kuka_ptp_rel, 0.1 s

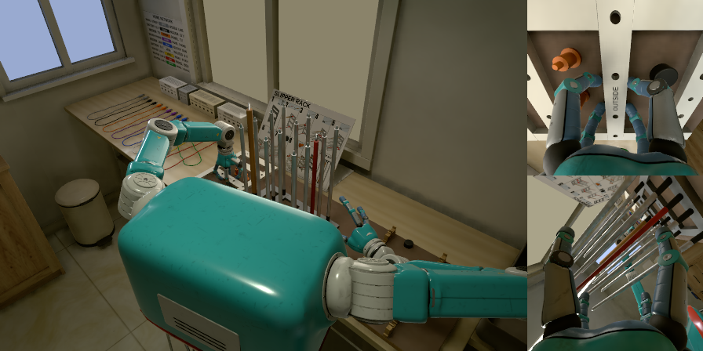R joints 55 74 -92 135 -79 -33 50, 377 -122 188, 53 85 -2, -85 53 0, 126, tips 0 -73 123, 73 0 123, 0 73 123, -72 0 123. L joints 76 54 -94 58 -77 67 -134, 567 403 31, 0 0 -100, -88 -48 0, 44, tips 0 29 124, 33 0 124, 0 -28 124, -30 0 124. Torso joints 443. Base. Camera -402 -321 946, 69 40 -61, 48 -88 -3

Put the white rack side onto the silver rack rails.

R: PTP_REL {A1 0.00, A2 0.00, A3 -0.01, A4 0.05, A5 0.06, A6 -0.01, A7 -0.08}
R: GRIP(126.0)
L: PTP_REL {A1 0.00, A2 0.06, A3 0.00, A4 0.09, A5 -0.01, A6 -0.02, A7 0.03}
L: GRIP(28.9)
L: SET_thumb({thumb_x 0.0, thumb_y -12.2, thumb_z -1.7})
L: SET_index({index_x 2.9, index_y 0.0, index_z -2.8})
L: SET_middle({middle_x 0.0, middle_y 3.9, middle_z -2.6})
L: SET_ring({ring_x 12.4, ring_y 0.0, ring_z -1.9})
